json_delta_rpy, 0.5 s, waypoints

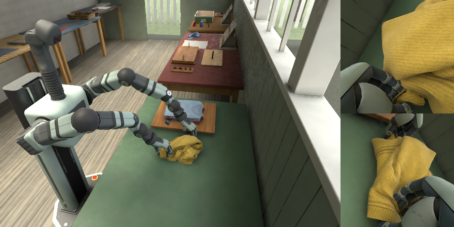R 546 24 819, 2 0 -100, 94 35 2, 35, tips 13 18 104, 17 66 105, 4 63 105, -10 58 102. L 658 171 817, 2 0 -100, -96 27 -2, 13, tips 13 -25 105, 18 -54 106, 3 -48 106, -10 -49 102. Base. Camera 765 -716 1610, -19 80 -58, 98 22 -2

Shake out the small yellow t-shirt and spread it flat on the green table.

{"right": {"position": {"x": -1.9, "y": -0.3, "z": -3.0}, "rotation": {"roll": -0.1, "pitch": 0.6, "yaw": 0.0}, "grip": 0.25, "thumb": {"thumb_x": 0.0, "thumb_y": 7.0, "thumb_z": 0.1}, "index": {"index_x": 0.4, "index_y": -7.6, "index_z": 0.0}, "middle": {"middle_x": -0.4, "middle_y": -8.9, "middle_z": 0.2}, "ring": {"ring_x": 0.0, "ring_y": -9.5, "ring_z": 0.0}}, "left": {"position": {"x": -1.7, "y": 0.6, "z": -4.0}, "rotation": {"roll": 0.1, "pitch": 0.7, "yaw": 0.0}, "grip": 0.00, "thumb": {"thumb_x": 0.0, "thumb_y": -9.7, "thumb_z": -0.4}, "index": {"index_x": 0.2, "index_y": 9.9, "index_z": -1.0}, "middle": {"middle_x": -0.1, "middle_y": 10.3, "middle_z": -0.3}, "ring": {"ring_x": 0.0, "ring_y": 9.9, "ring_z": 0.1}}}
